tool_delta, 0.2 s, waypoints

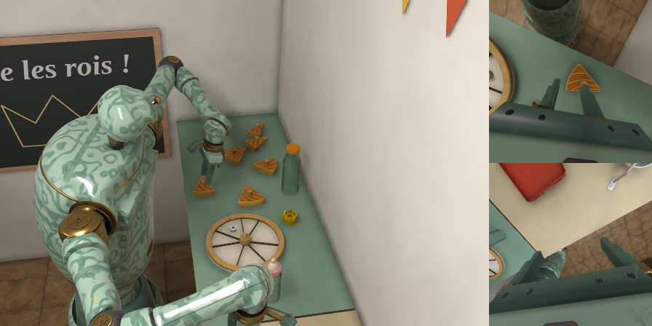R 18 1041 680, 0 100 0, -15 0 -99, 110. L -127 1196 1464, -21 97 -8, -33 0 94, 40. Base. Camera 1293, 0 61 79, 100 -1 0

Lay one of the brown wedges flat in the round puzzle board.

R500500500 L502532507500497501500 B500500500
